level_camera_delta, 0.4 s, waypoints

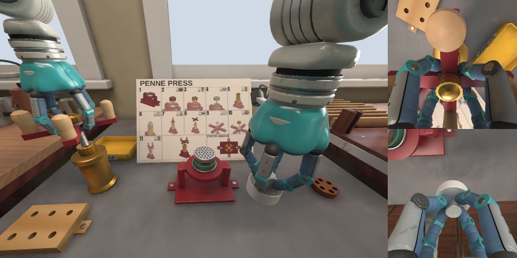R 118 168 148, 1 100 1, 72 0 -70, 13, tips 0 -12 122, 13 0 123, 0 15 123, -13 0 122. L -257 128 254, 1 100 0, -98 1 22, 29, tips 0 19 122, 23 0 122, 0 -23 122, -19 0 122. Base. Head 0 28. Camera 309, 0 47 88, 100 0 0

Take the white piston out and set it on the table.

R511580488500500500487t500524483i465500471m500465471r533500473 L500497500500500500485t502473482i453495449m504547448r537492471 B500500500
